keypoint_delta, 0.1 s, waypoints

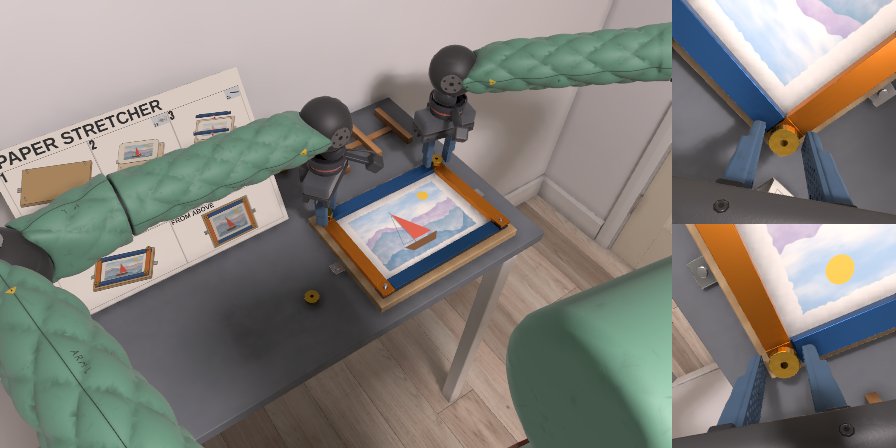R 213 792 855, 0 100 0, -93 0 -38, 34. L -12 792 706, 0 100 0, -32 0 -95, 35. Base. Camera 1640, 1 76 65, 100 -1 0

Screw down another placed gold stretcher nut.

R500500500478500526522500474 L500498500534501500466501501 B500500500
